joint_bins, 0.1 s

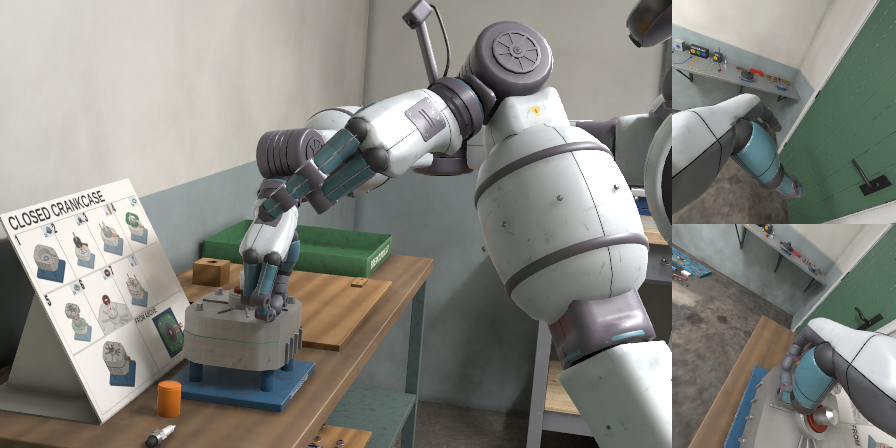R joints 111 27 -88 98 95 -54 -16, 675 134 980, -1 1 -100, 10 100 1, 0, tips 24 44 133, 28 70 137, 8 54 80. L joints 36 56 33 139 25 -115 108, 532 589 1231, 79 5 -61, 9 -100 4, 68, tips 21 2 153, 21 -118 155, 9 -54 93. Torso joints 442. Base. Camera 272 1553 1380, 21 -96 -17, -97 -23 7

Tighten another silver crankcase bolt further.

131 130 124 134 114 132 156 0 128 128 128 128 128 128 128 129 127 128 128 128 128 128 128 128 145 128 128 128 128 128 128 128 128 128 128 128 128 128
